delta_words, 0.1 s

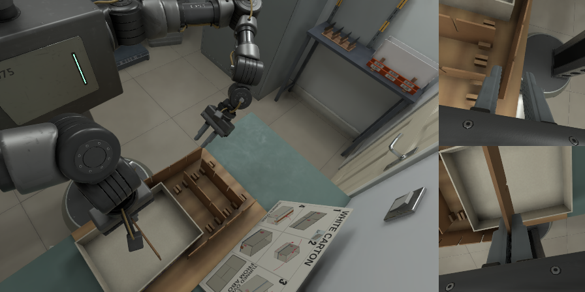R -115 571 148, 1 100 0, -73 1 -68, 2. L 44 688 458, -51 77 -39, -67 -6 74, 26. Base. Camera 852, 13 83 54, 99 -16 0

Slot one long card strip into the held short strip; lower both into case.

R near 1 tipaway 0 open 2 L right 3 down 25 away 11 tipnear 1 cw 3 tipright 4 B500500500
